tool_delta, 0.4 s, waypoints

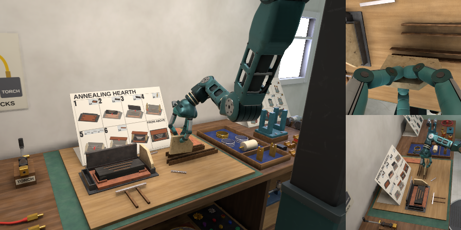R 40 397 960, -18 98 -10, 98 18 2, 6, tips 0 -7 148, 7 4 148, -16 10 152. Base. Camera 1320, 1 30 95, 100 -3 0

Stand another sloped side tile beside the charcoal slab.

R479475438498501472499t500512493i481489485m529483480 B500500500
